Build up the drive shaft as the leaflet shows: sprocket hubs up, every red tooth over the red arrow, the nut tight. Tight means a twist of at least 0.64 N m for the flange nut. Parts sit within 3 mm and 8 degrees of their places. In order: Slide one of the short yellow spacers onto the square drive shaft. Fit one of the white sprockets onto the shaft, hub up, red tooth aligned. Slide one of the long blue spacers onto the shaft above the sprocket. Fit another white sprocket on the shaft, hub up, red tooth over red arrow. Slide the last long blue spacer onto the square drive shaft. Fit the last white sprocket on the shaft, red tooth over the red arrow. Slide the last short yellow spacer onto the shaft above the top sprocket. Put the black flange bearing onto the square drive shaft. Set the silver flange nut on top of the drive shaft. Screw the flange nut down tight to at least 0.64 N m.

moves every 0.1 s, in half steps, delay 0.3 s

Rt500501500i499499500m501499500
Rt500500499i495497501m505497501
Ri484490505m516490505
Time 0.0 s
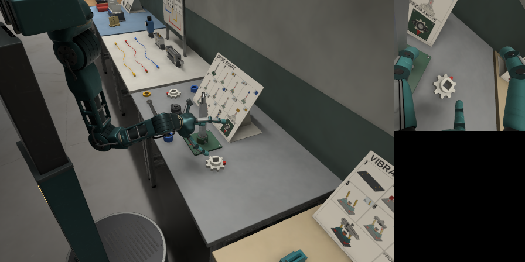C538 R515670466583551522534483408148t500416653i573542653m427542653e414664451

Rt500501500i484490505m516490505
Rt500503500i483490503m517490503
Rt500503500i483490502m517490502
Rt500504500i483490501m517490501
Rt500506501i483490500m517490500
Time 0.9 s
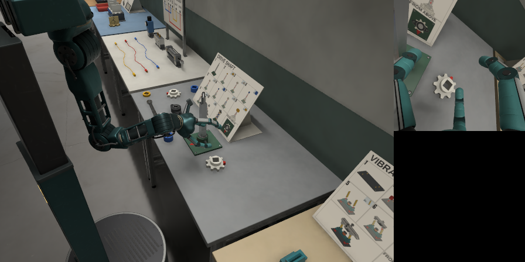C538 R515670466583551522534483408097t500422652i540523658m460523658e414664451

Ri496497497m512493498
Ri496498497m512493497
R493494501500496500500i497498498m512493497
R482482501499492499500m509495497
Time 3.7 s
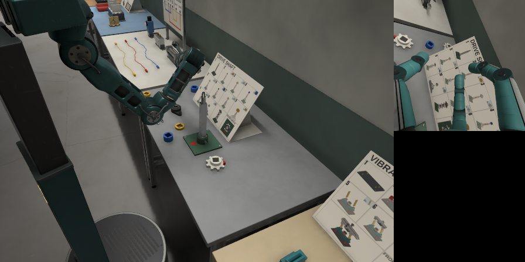C538 R499632547530544585595477478052t500433653i524514653m492504653e456648474

R424526577491476505500
R423526576491478505500
R422524574491478505500
R422524574491478505500
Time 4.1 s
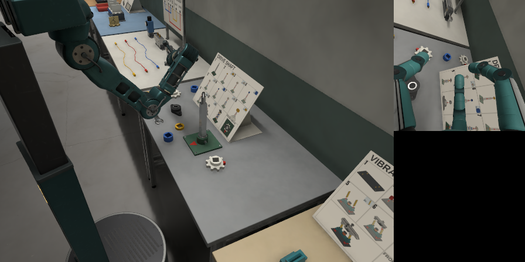C538 R484638564514550585598480495052t500433653i524514653m492504653e452647483

R419524571490478504500
R417524570490478504500
R418524567490478504500
R415524564490478504500
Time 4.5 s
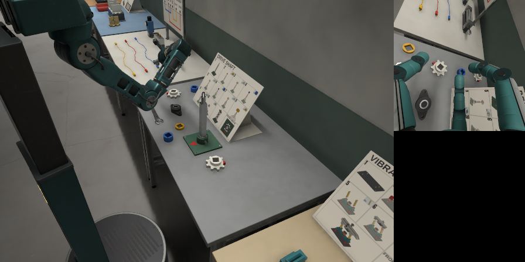C538 R469643578500555583598484510052t500433653i524514653m492504653e448644493

R421520556491480503500
R434518546491484503500
R448514535494488503500
R458510526496492501500
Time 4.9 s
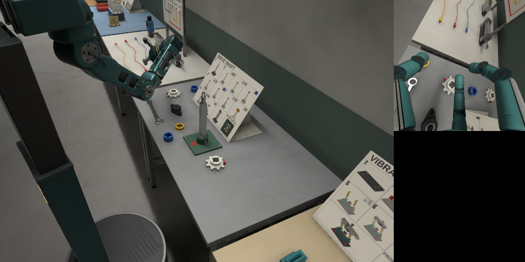C538 R449649594484562577595489529052t500433653i524514653m492504653e443639504

R474506516497494500500
R487502507
R499500501
hold
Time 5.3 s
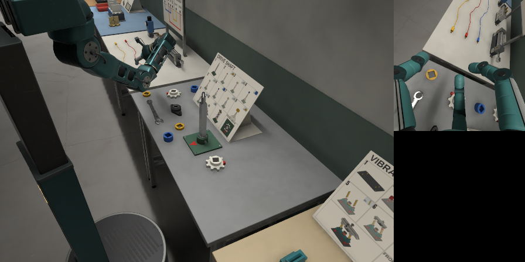C538 R437652602476565573592491538052t500433653i524514653m492504653e439634511

hold
hold
R500500500
R500508500e500510500
R500520500e500522500
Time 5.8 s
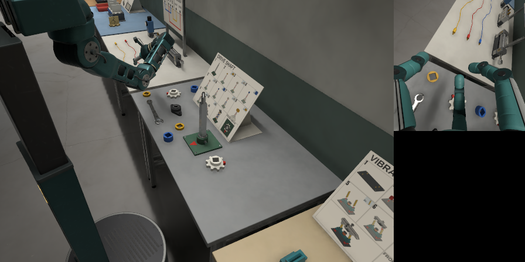C538 R435653603475565571591492539052t500433653i524514653m492504653e439633512

R500534500e500536500
R500546500e499544499
R500556500e499548496
R500554500e500546497
R500546500e501544499
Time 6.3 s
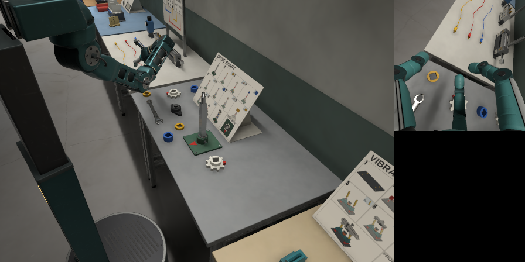C538 R435657603475565571592492539052t500433653i524514653m492504653e439637512

R501542499e500544500
R501544499e500544500
R500542500e500544500
R500544500e500544500
